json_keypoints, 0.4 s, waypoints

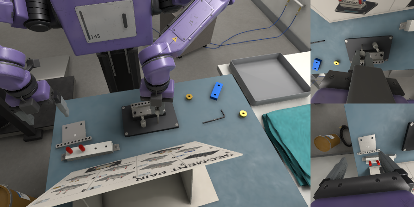R 440 -222 1041, 0 1 -100, -5 100 1, 94. L 466 111 1003, 0 0 -100, -28 -96 0, 17. Base. Camera 817 40 1537, -57 10 -81, 21 98 -2
{"right": {"points": [440.0, -223.1, 1161.1, 443.0, -279.3, 1040.8, 436.9, -165.6, 1041.4]}, "left": {"points": [466.4, 111.4, 1123.4, 460.9, 93.7, 1003.4, 471.3, 128.9, 1003.3]}, "base": [0.0, 0.0, 0.000]}

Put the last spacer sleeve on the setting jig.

{"right": {"points": [440.4, -223.2, 1160.6, 443.5, -279.5, 1040.3, 437.3, -165.7, 1040.8]}, "left": {"points": [467.5, 111.6, 1111.2, 464.5, 101.4, 991.3, 470.2, 120.6, 991.2]}}
